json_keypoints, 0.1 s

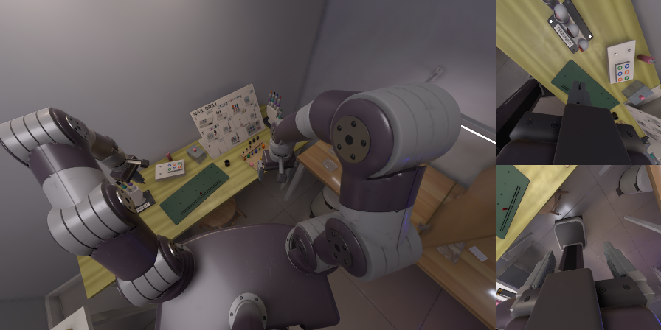R 316 -149 1115, 0 0 -100, 0 -100 0, 94. L 427 395 1009, 2 0 -100, 95 -32 2, 1. Base. Camera 11 -9 1679, 54 -8 -84, -14 -99 0
{"right": {"points": [316.5, -149.2, 1235.1, 316.3, -92.2, 1115.1, 316.3, -206.2, 1115.1]}, "left": {"points": [423.7, 394.4, 1129.2, 436.7, 391.3, 1009.5, 416.4, 398.1, 1009.0]}, "base": [0.0, 0.0, 0.000]}

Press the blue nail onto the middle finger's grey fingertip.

{"right": {"points": [316.6, -149.3, 1235.0, 316.4, -92.3, 1115.0, 316.4, -206.3, 1115.1]}, "left": {"points": [418.9, 442.6, 1152.0, 431.4, 444.0, 1032.3, 411.2, 443.4, 1031.8]}}
